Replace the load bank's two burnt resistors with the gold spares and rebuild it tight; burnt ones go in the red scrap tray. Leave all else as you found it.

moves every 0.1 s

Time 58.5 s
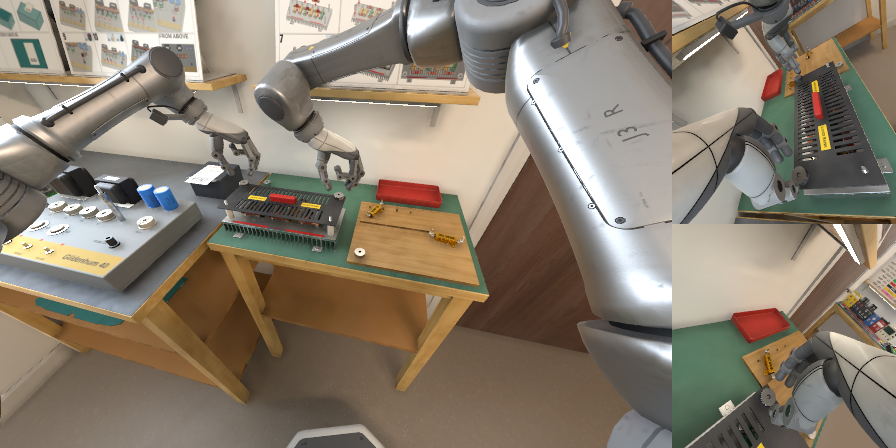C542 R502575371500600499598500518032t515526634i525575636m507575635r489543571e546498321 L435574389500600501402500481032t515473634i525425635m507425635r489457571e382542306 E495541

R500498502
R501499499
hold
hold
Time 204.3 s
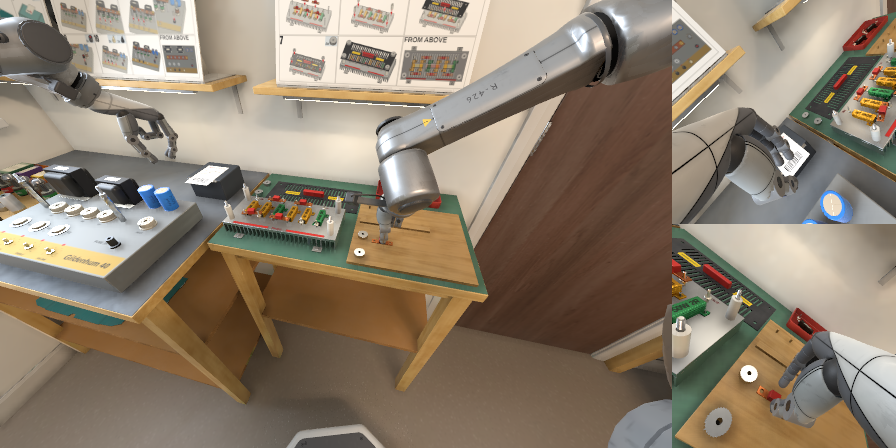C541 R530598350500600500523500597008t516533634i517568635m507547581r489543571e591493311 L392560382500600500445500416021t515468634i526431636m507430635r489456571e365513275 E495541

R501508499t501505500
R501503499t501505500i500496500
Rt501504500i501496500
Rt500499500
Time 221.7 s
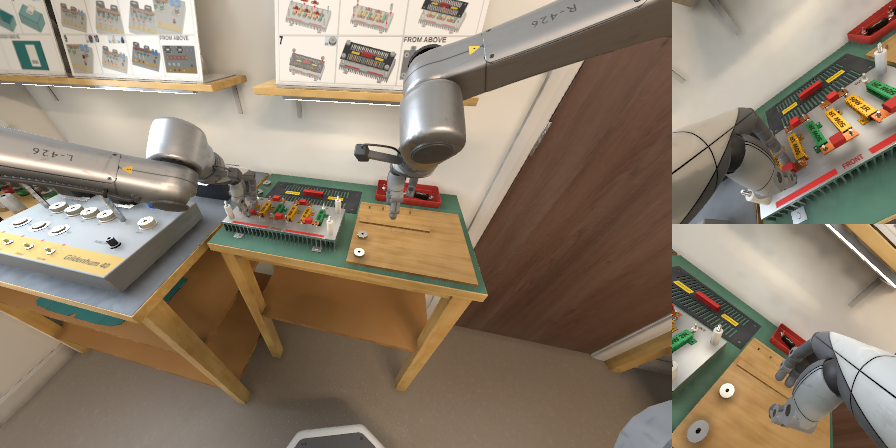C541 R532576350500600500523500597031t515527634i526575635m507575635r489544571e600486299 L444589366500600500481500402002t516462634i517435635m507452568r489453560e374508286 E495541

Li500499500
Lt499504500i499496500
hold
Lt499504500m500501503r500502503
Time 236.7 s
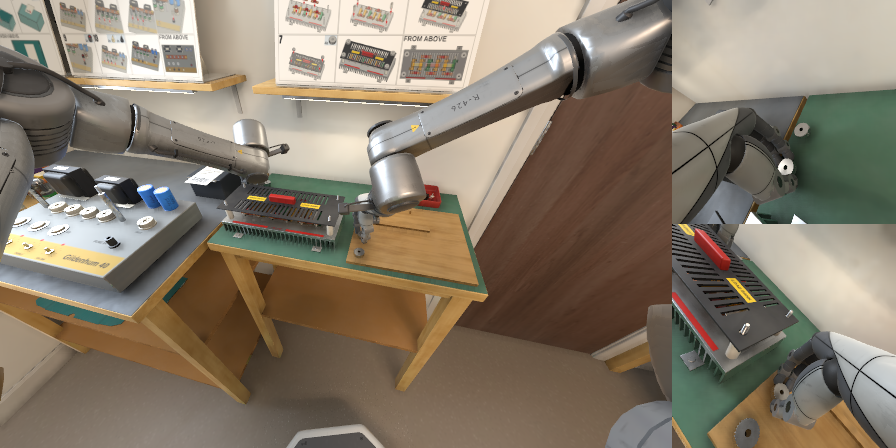C541 R517600353499600500488500599018t516533634i526567635m506567635r489545563e590497315 L436602408500600500560500420017t516466634i525433635m506432635r489455562e408517315 E495541

Rt500511497 L500499498t501484495
R500497499t500511497r500501498 L500497498t501484495r500498499
R500489499t500511497 L500488499t501484495e504495500
R500476499t500511497r500502499 L500472499t501484495e504486496
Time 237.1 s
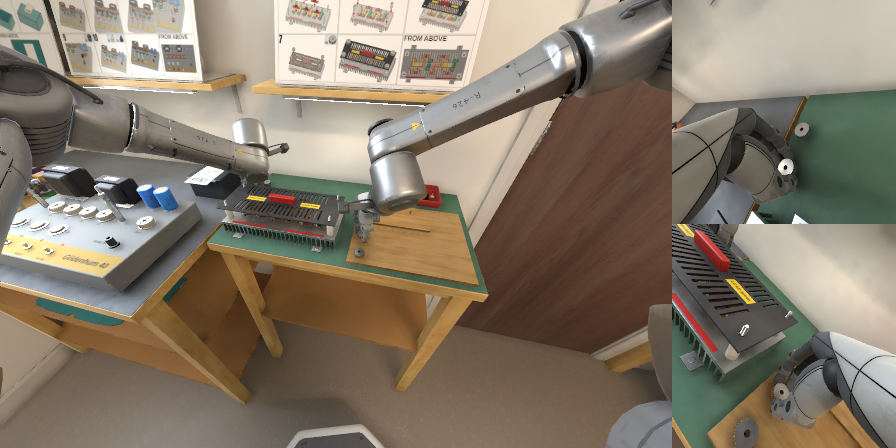C542 R517599353499600500488500599018t516533634i526567635m506567635r489546560e590496314 L436601408500600500560500420017t516466634i525433635m506432635r489453560e408516315 E495541

R500460499500499500500t500511497 L501453498t501484495e503478492
R499447500500498500500t500511497 L501438495t501484495e501474488
R492448509500491500500t500511497 L499441482500502500500t500484495e492470481
R481463522500481500500t500511497 L498459461500506500500t500484495e477471471
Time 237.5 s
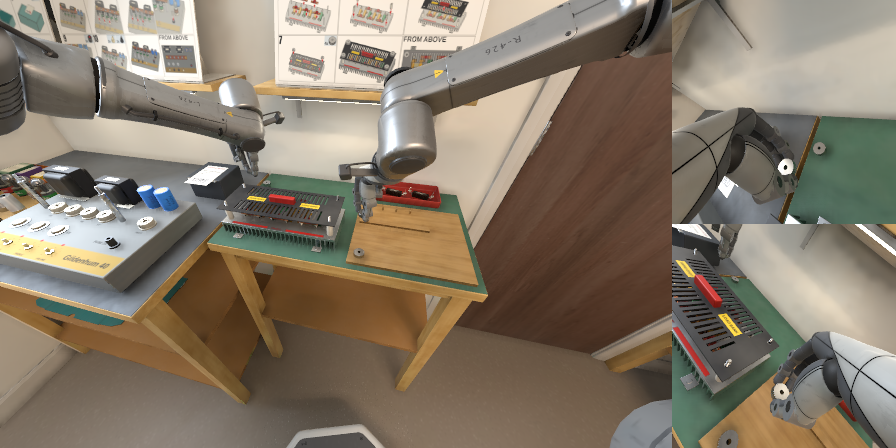C541 R516580355499600500483500599018t516533634i526567635m506567635r489547560e595490306 L436580405500600500559500419017t516466634i525433635m506432635r489453560e406505309 E495541

R473480533500473500500t500513496i499493498m500494498 L496479451500508500500t500484495e469477468
R470492536500470500500t500515495m500493497 L496493456499507500500t500484495e473487474
R474498533501473501500t500516495i498492498 L498498470499505500500t500484495e483493484
R482501525501480501500t500515495 L500500486t500484495
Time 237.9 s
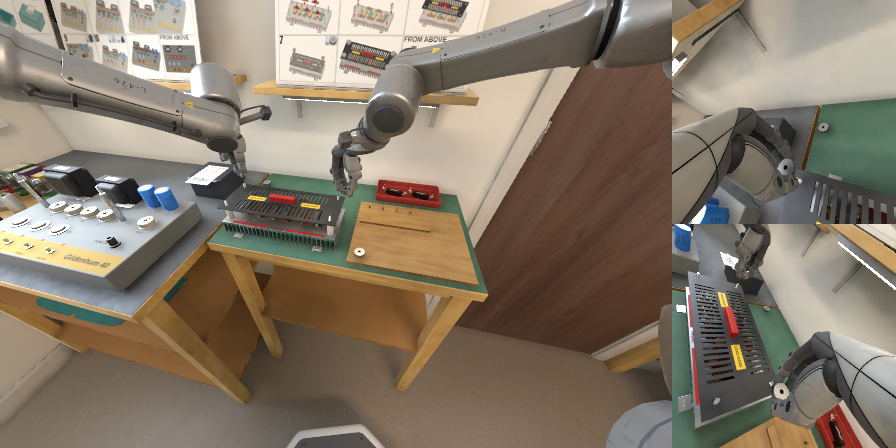C541 R505574369501600499447501585017t516534634i526567635m506568635r489547560e595498313 L435574389500600501551501414017t516466634i525433635m506432635r489453560e396497297 E495541

R489501515501487501500t500515495 Lt500484495
Rt500515495 Lt500484495
Rt499512497i499492498m500494498 Lt500484495
Rt499509497i499494498m500495498 Lt500484495
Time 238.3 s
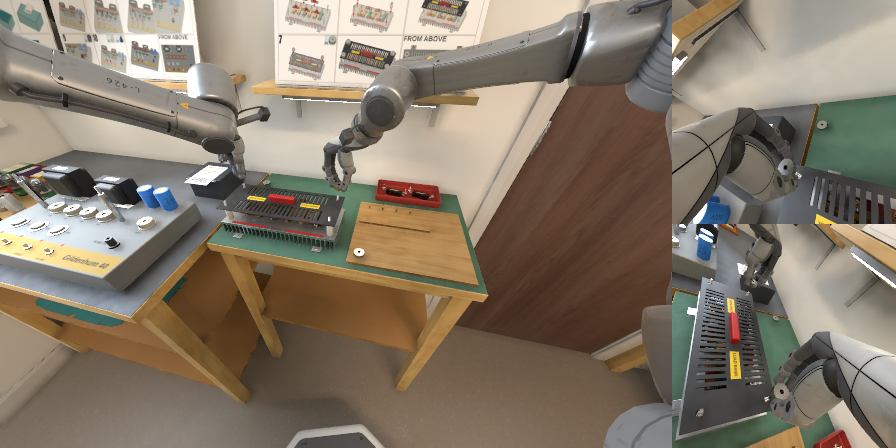C542 R502575372500600500438500578017t516534634i525567635m506567635r489547560e594502316 L435574388500600500550500414017t516466634i525433635m506432635r489453560e395497296 E495541

Rt499510497 Lt500484495
Rt499510497 Lt500484495
Rt499511497 Lt500484495
Rt499511498m500496499 Lt500484495
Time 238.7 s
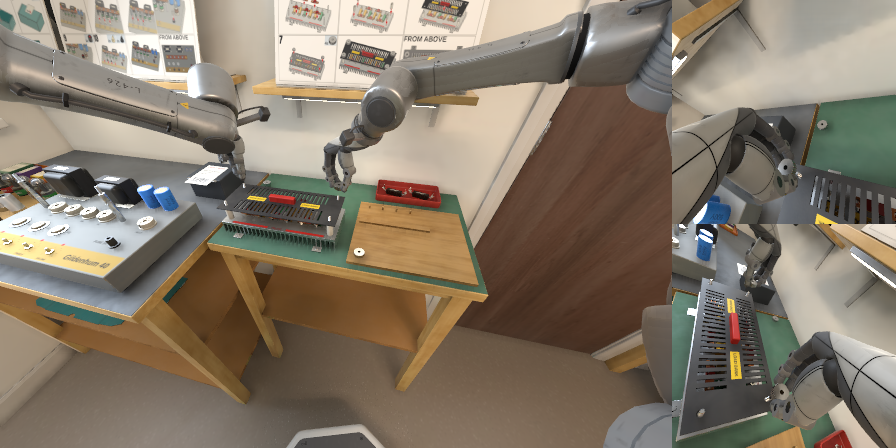C542 R502575372500600500438500579018t516533634i525567635m506567635r489547560e594503316 L435574388500600500550500414017t516466634i525433635m506432635r489453560e395497297 E495541

Rt499511497 Lt499484495
Rt499511497 Lt499484495
R500500499t498511497 Lt499484495
Rt498510497m500495498 Lt499484495
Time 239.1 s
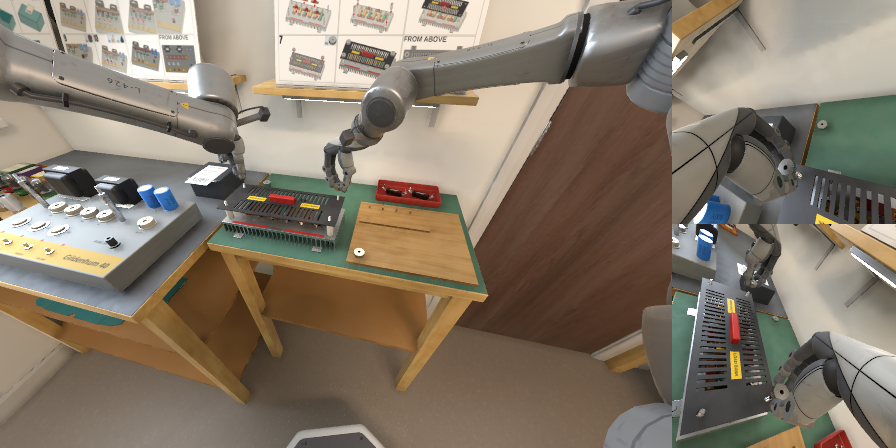C541 R502575372500600500438500579018t516533634i525567635m506568635r489547560e594503316 L435574388500600500550500414017t516466634i525433635m506432635r489453560e395497297 E495541

Rt498510497 L500500499t499484495
R499504499t498510497 L500505500t499484495
R499509499t498510497 L500509500t499484495
R499510500t498510497 L500510500t499484495
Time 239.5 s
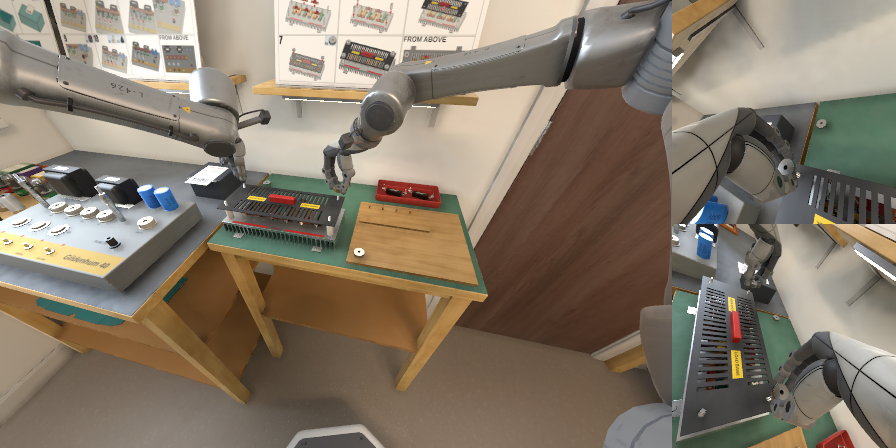C541 R502576373500600500438500579018t516533634i525567635m506567635r489547560e594503317 L435576388500600500550500414017t516466634i525433635m506432635r489453560e395498298 E495541

R500508499t498511497 L500508500t499484495
Rt498511497 L500504499t499484495
Rt498511497 Lt499484495
Rt498510497 Lt499484495
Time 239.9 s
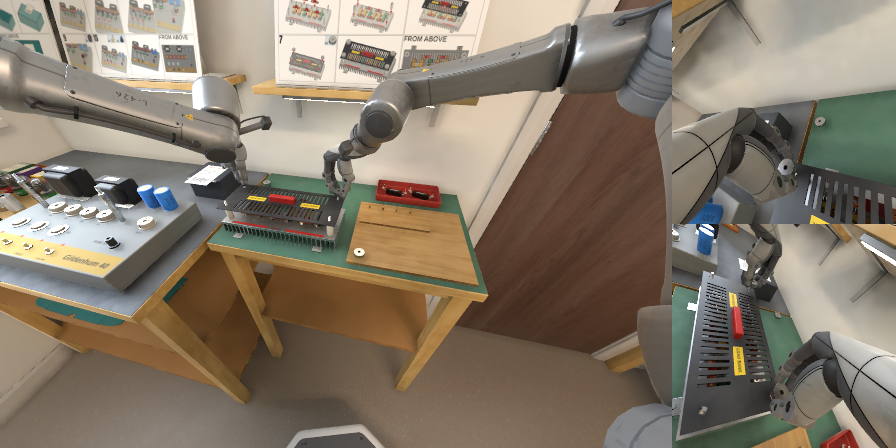C542 R502580372500600500438500579018t516533634i525567635m506567635r489547560e594504317 L435579388500600500550500414017t516466634i525433635m506432635r489453560e395499298 E495541

Rt497510497 Lt499484495
Rt497511497 Lt498484495
Rt497511497 Lt498484495
R500499499t497511497 Lt498484495
Rt497510497 Lt498484495
R500498499t497510497 Lt498484495
Rt497511497i500495499 Lt498484495
R500499499t497511497 Lt498484495
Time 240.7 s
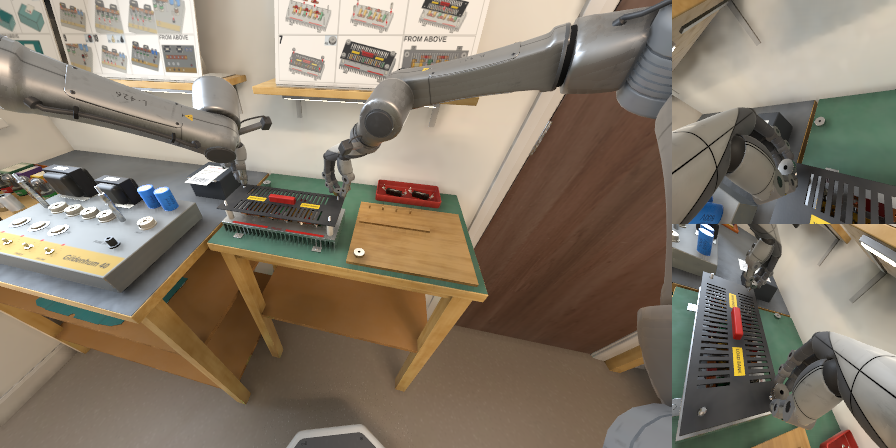C542 R502579373500600500438500579018t516533634i526567635m506567635r489547560e594504318 L435579388500600500550500414017t516466634i525433635m506432635r489453560e395499298 E495541

Rt497510497 Lt498484495
Rt497510497 Lt498484495
R500500499t497510497 L500500499t498484495
R500501499t497510497 L500502499t498484495
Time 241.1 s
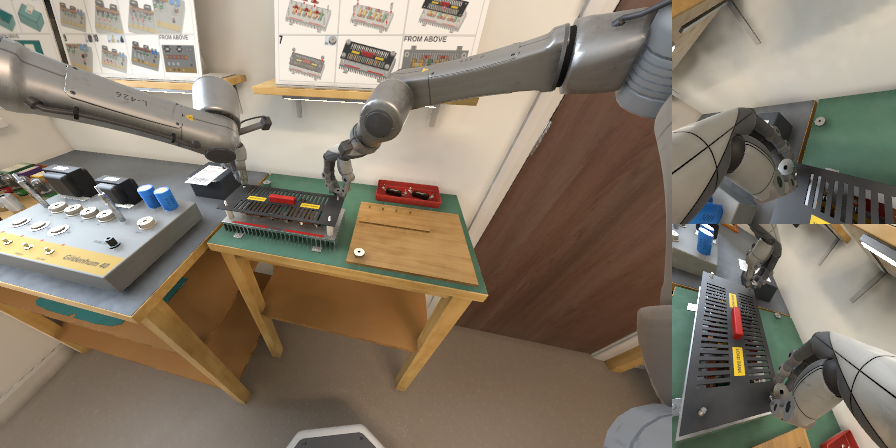C541 R502580373500600500438500579018t516533634i526567635m506567635r489547560e593504318 L435579388500600500550500414017t516466634i525433635m506432635r489453560e395499298 E495541

R500502499t497510497 L500503499t498484495
R500503499t497510497 L500503499t498484495
R500504498t497510497 L500503499t498484495
R500503498t496510497 L501502499t497484495
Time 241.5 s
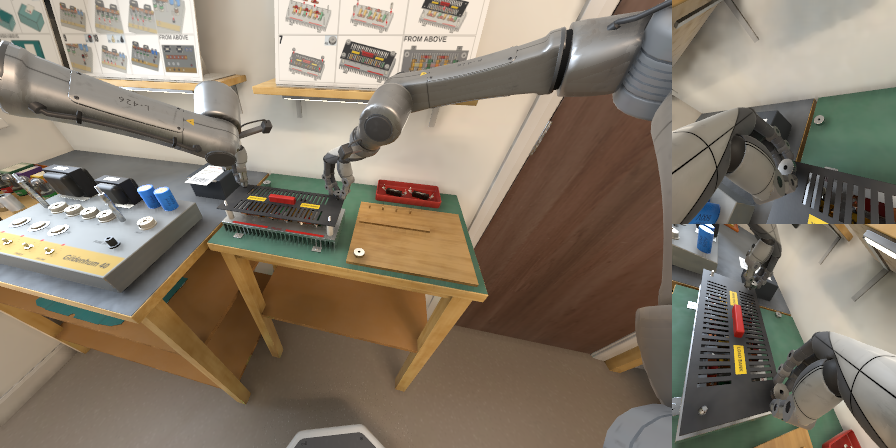C542 R502581373500600500438500579018t516533634i526567635m506567635r489547560e593505318 L435581388500600500551500414017t516466634i525433635m506432635r489453560e394500299 E495541

Rt496510497 Lt497485495
Rt496510497 Lt497485495
Rt496510497 Lt497484495
Rt496510497 Lt497484495
R500500499500508500500t496510497 L500500498500513500500t497484495
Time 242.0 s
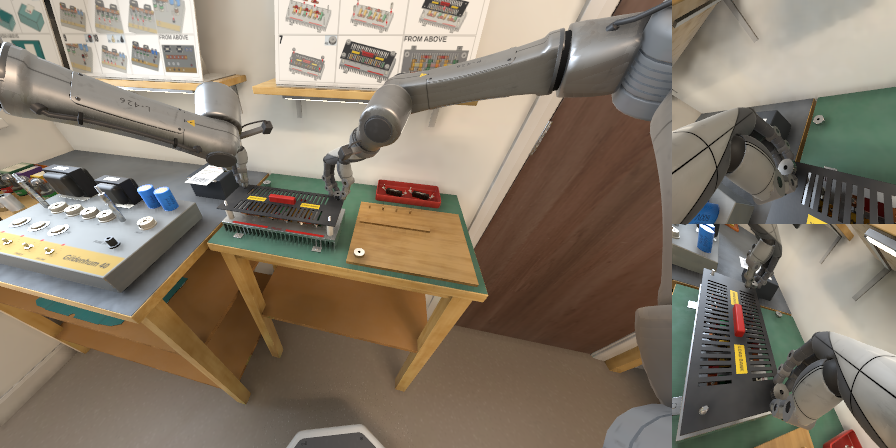C542 R502581373500600500439500579018t516533634i526567635m506567635r489547560e593505318 L435581388500600500549500413017t516466634i525433635m506432635r489453560e394500299 E495541

R500503499499523500500t496510497e475478498 L500502498500535500500t497484495e475510488
R499502499500536500500t496511497i499494498 L499503498500550499500t497484495
R499501498500545499500t496512497 L498502498500553499500t497485495m500508496e474512485
R500501499500549499500t497514496m500495498 L499501498500549499500t497485495
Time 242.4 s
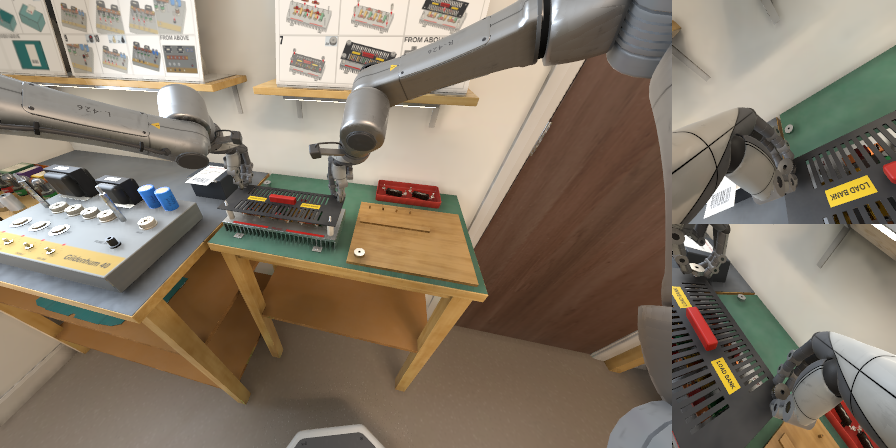C541 R502582373499600499487501599017t516533634i526566635m506568635r489547560e581494316 L435582388499600500485500401017t516466634i525433635m506432635r489453560e384504293 E495541

R501501499500551499500t497515496i498493498m500493498 L500501499500543499500t497485496i499510497
R501501499501551499500t497516495e442492503 L500501499500539499500t496485496m500508497
R501501499501552499500t497515495 L500501499500537499500t496485495
R501501499500552499500t497515495 L500500499500540500500t497484495
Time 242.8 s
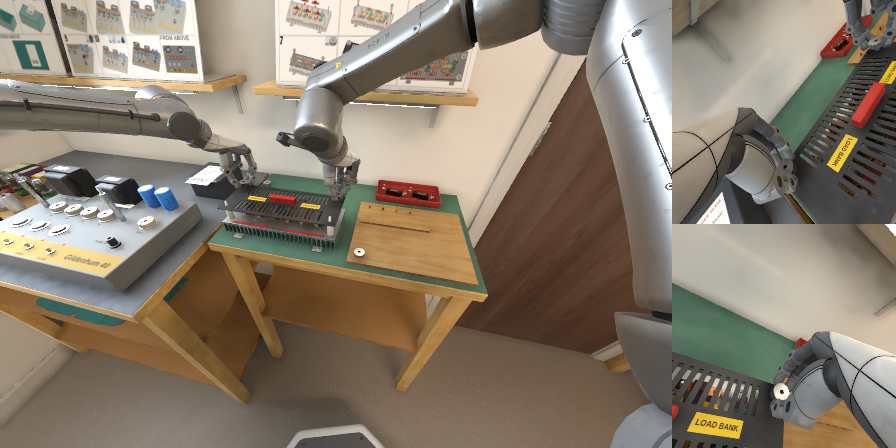C541 R502582373499600501548500588017t516533634i526567635m507567635r489547560e559489317 L435582389500600500440500420017t516466634i526433635m506432634r489453560e380510293 E495541

R501501499499551499500t497515495 L500501499500544500500t496485495
R501501498499551499500t497515495e458520510 L501500499499550500500t496485495e511541530
R501501498499551499500t497516495 L501500499499554500500t496485495
R501501498499540500500t498508498i499496499m500497499 L502499499499545499500t498492498i499505499m500504499
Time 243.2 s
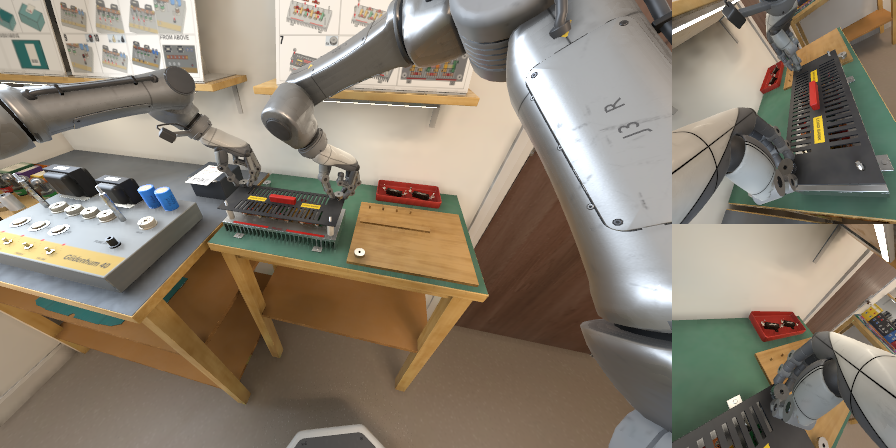C542 R502582373500600501597500526017t516533633i526567635m507567635r489547560e544496320 L435582388500600501401500484017t516466634i526433635m507432634r489453560e382525303 E495541

R500500498499521500500t500499500i500499500m500499500 L501498499499525499500t500499500i500500501m500499500
R499498497500496500500i500501500m500501500 L501496499499496501500t500501500i500499500e503497500
R499498497500471500500t500499500 L501496498500467502500m500499500e483480480
R500498497500455500500t500499500i500501500 L500496497500450501500i500499499m500499500e477469469
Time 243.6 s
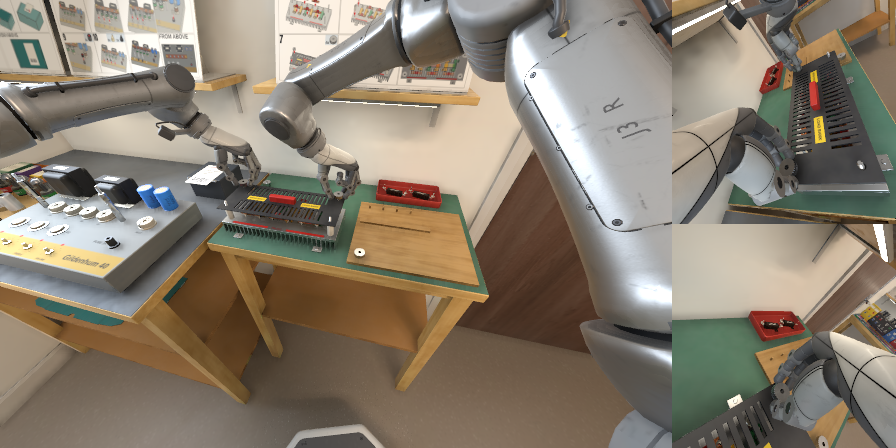C542 R502582372500600501591500541021t515532634i526569636m507569636r489547560e543496319 L435582388499600500405499467022t515468634i526431636m507430635r489453560e383525303 E495541

R501498497500449500500t500498500m500500499 L501497497500448500500t500501500m500499500e485464470
R501499498499449500500t500497500i500501499m500502499 L501498499501452500500t500503500i500497500m500497500
R501499499499449501500t500499500i499501499m500503500e543491495 L502499499501457500500m500497499
R501499499500449501500m500502500 L502499498501461500500
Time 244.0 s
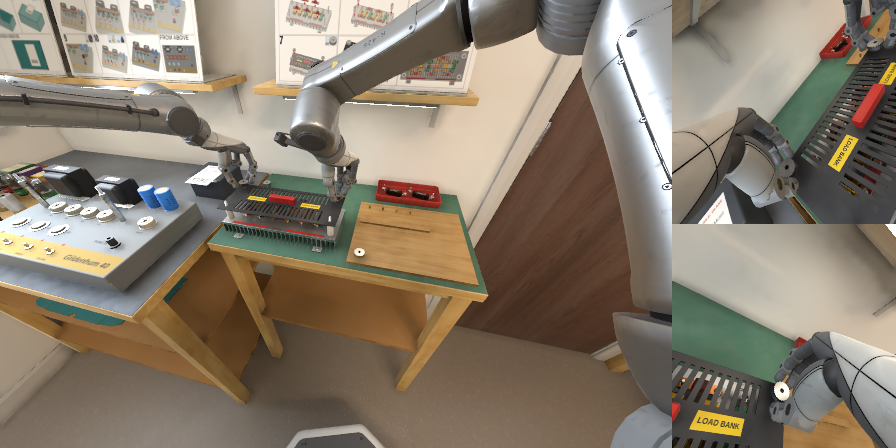C541 R502582372500600500541500591026t515529634i526572635m507572635r489547560e558489316 L434581388500600499445499417027t515471634i526428636m507427634r489453560e380510293 E495541

R502498499500449501500 L502499498501463500500i499498500m500500501r500502504
R503500499500449501500 L502499498501460501500t500501500i499499500m500501501r500503507e512487502
R502501499500450501500m500499500 L503501499501455501500r500503507
R502502499500453501500t500502500i500497500m501500500r500496511 L502501500501449501500t501497500i500505500m500502500r500501507
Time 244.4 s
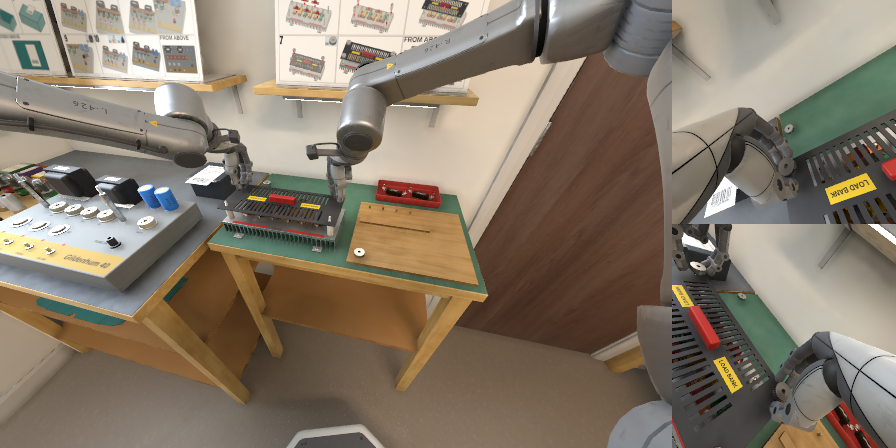C541 R501582372501600500470500596026t515530634i525572635m507572635r489547560e580494316 L435582388500600499502499400028t515471634i525427636m507427635r489457568e385502292 E495541

R502502500500457501500t500503501i500496500 L502500501501445501500t501496500i500506500m500505500
R503501501500468502500i500496500 L501499500501454501500t501496500i500506500m500505500
R503500501500484502500t500503500i500496500m499500500e516519504 L501499499501475501500t501497500i500500499m500505500
Rt501505500i500501500 Lt500499500m500500499
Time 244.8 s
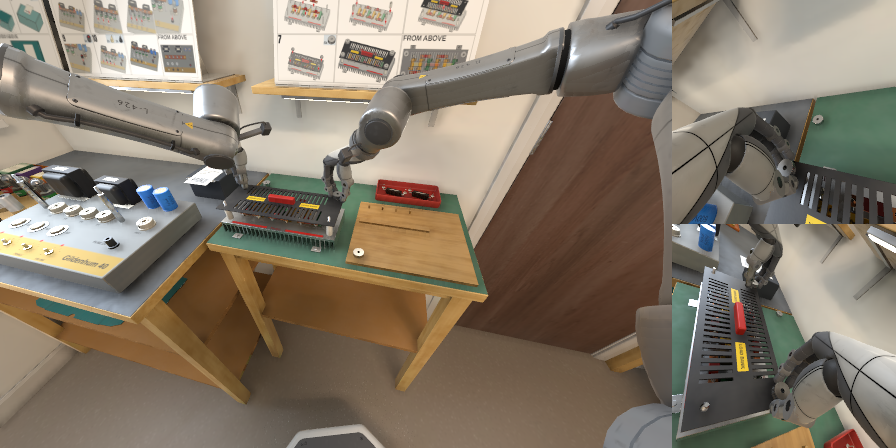C542 R501582372500600501438499578022t515532635i526569636m507573635r489543571e592504318 L435582388500600501550500413021t516468634i526431636m507430636r489456571e393500298 E495541

Rt500506498i499497499m499497499 Lt500495499i499505499m500504498
Rt501512496i499493498m500494498r500501497 Lt501490497i499509498m500506497r500500497
R500500499499509500500t501508498i499494499m500496499r500500497 L501500499499512500500t501490497i499510498m500506498e494502498
R500500499499523500500t500507498r500500497 L501500499499535500500t501489497m500506498r500500497
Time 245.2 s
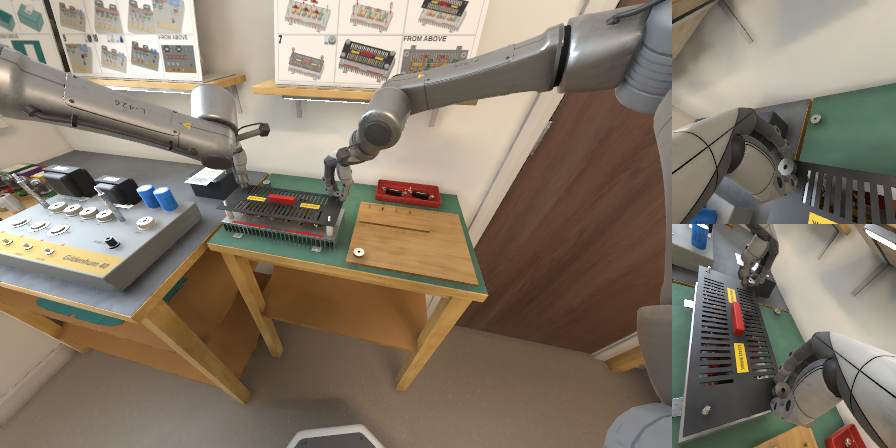C542 R501583372499600500445500583019t516534634i526569636m507570634r489544568e591503317 L435582388500600500540500408018t516466634i526432635m507431635r489456568e393500298 E495541

R499499498500536500500t500508498i499494498r500500497 L500499498500551500500t501488497m500507498r500500497e469511483
R498499498500545499500t501511497i499493498m500497499r500500497 L499500498500554499500t501486496i498509498r500500497
R500499499500549499500t501512497m500496499r500500497 L500499498500549499500t501486495i498510497m500508497r500500497
R501499500500551499500t501513496i499493498m500493498r500501497 L500499499501543499500t501486496i498511497r500499497
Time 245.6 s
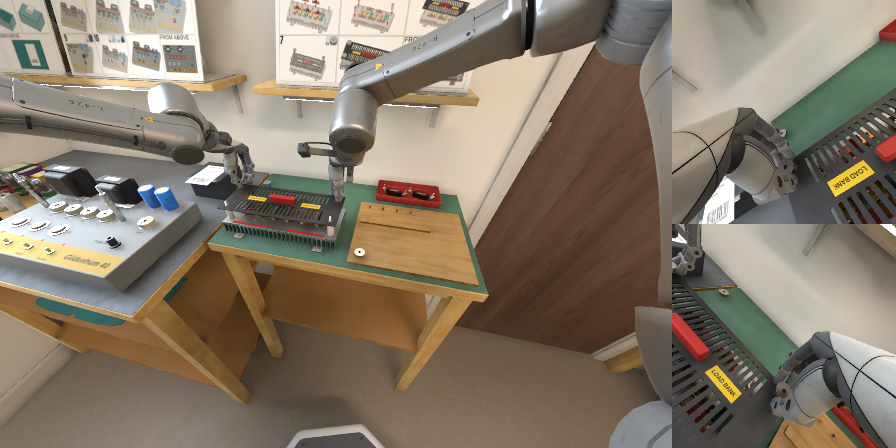C541 R502583372499600499495501600018t516535634i526568635m507571635r489544565e575491316 L435582388499600499477499403017t516465634i526432636m507432635r489456565e383504292 E495541

R501499500501552499500t501514495i498492497m500493497r500501497e442493502 L500500499501539500500t501486496r500499497
R501499499501552499500t501514495r500501497 L501499499500537500500t501486496r500499497
R501499499500551499500t501514496r500501498 L501499499499539500500t501486496
R502499499499551499500t501514496 L501499499499545500500t501485496m499507498r500499498
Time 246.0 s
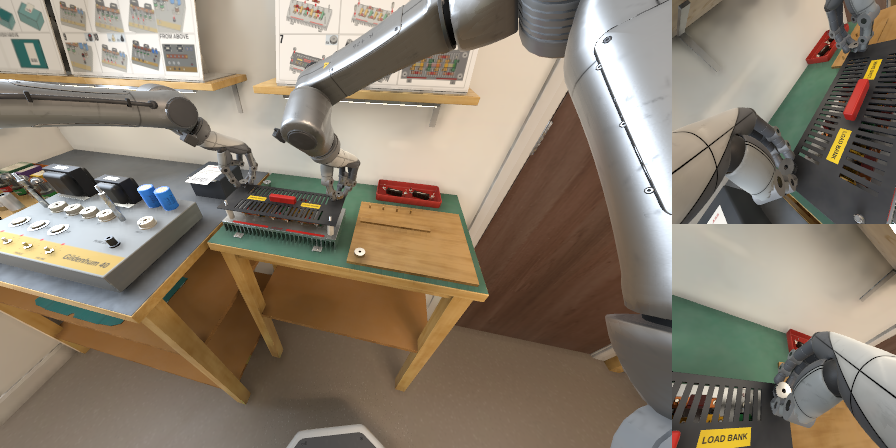C542 R501582373499600500570500571017t516535634i525568635m507571634r489545561e554490317 L435582388499600500424499435017t516466634i526433636m507432635r489455561e379513294 E495541

R502499498500550499500t501514496r500502499e458519510 L501499499500550499500t501485496e510542530
R502499498500550499500t501514496m500494498 L501499499500554499500t501485495r500499499
R501499497500539500500t500507498i499496499m500497499r499500500 L501499499500545499500t500492498i499505499m500503499
R502498497499521500500t500499500i500499500m500499500r500499501 L501498499499525500500t500500499i500500499m501500500r500501501
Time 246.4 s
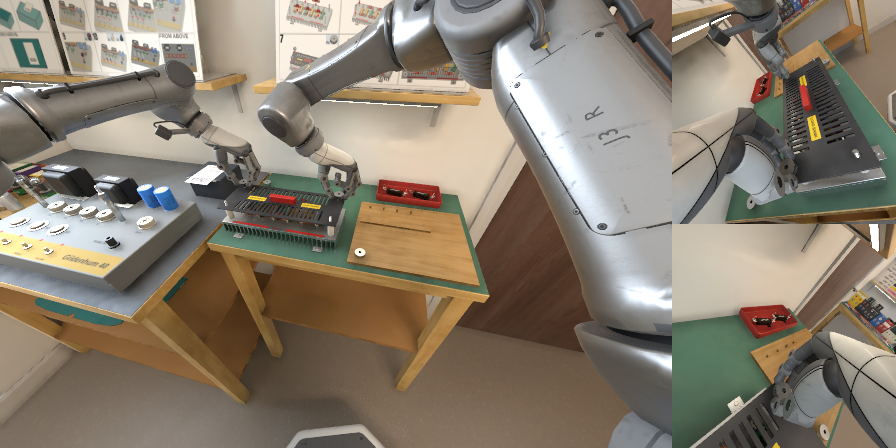C542 R502583372500600501598500521018t516535634i526568635m507571634r489547560e541497320 L435582388501600501400501490018t516467634i526433636m506433635r489454560e385528305 E495541

R502497496499495500500i500501500m500501500 L501497498499495501500t500501500i500499500m501499500r500501501e503497501
R501497497500470500500 L501497497499466502500m500499500
R501497497500454500500t500500499m500501500e524480491 L500497497500450501500i500499500m500498499e478470470
R501497497500448501500t500499500i500500499m500502500 L500497497501447501500t500501500i500499500m500499499
